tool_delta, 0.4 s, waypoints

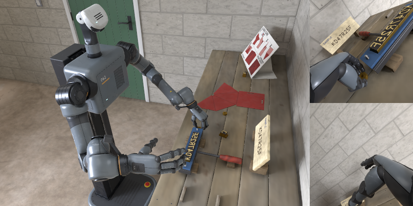R -4 593 549, 68 16 71, 73 -14 -67, 96, tips 17 -13 122, 29 106 123, 6 107 125, -18 107 121. L 185 1016 1086, 0 100 -2, -78 1 62, 19, tips 17 -28 123, 25 -64 124, 6 -64 125, -13 -40 62. Base. Camera 1056, -5 60 80, 100 8 0

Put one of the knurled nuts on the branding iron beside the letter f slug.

R501501501 L517487425500499481486t500487497i500505499m500507497r500500496 B500500500
